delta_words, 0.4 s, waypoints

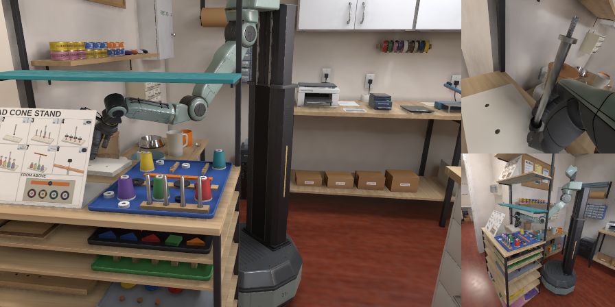R -547 424 1312, -35 93 -12, -33 0 94, 31, tips 19 31 148, 30 81 150, 8 81 150, -13 49 78. Base. Camera 1327, 0 31 95, 100 0 0

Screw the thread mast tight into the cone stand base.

R left 1 down 1 away 2 ccw 33 close 1t500500500i500500500m500500500r500500500 B500500500
